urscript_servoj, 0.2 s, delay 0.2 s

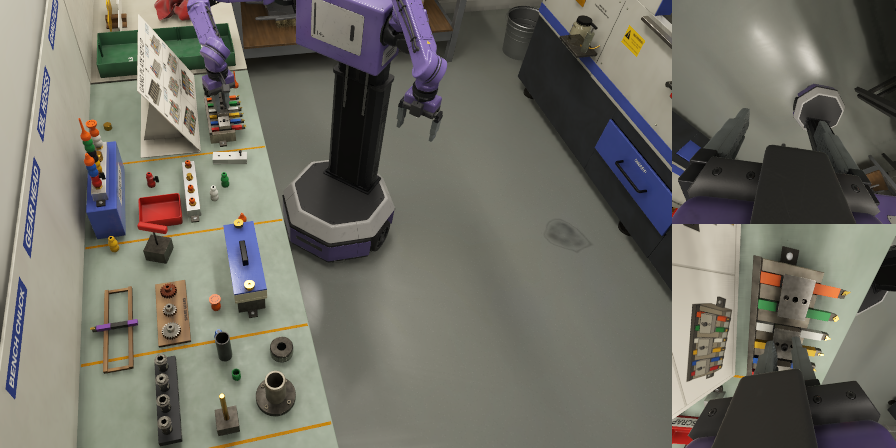R joints 82 60 93 112 -62 -106 -161, 469 -236 77, -1 0 -100, -92 39 0, 24. L joints 161 -14 -42 116 46 -72 -32, 380 431 245, 0 0 -100, 0 -100 0, 94. Torso joints 773. Base. Camera 1646 858 1351, -57 -30 -76, -52 85 6
servoj([1.4249, 1.0395, 1.6152, 1.9460, -1.0809, -1.8460, -2.8182]) # right
rq_move(191) # right
servoj([2.8147, -0.2381, -0.7398, 2.0274, 0.7986, -1.2546, -0.5640]) # left
rq_move(0) # left
set_torso([0.773])
set_base([0.000, 0.000, 0.0000])

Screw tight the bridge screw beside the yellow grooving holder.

servoj([1.4799, 1.0422, 1.5517, 1.9465, -1.0778, -1.8060, -2.1808]) # right
rq_move(255) # right
servoj([2.8139, -0.2378, -0.7395, 2.0264, 0.7988, -1.2547, -0.5634]) # left
set_base([0.000, 0.000, 0.0002])
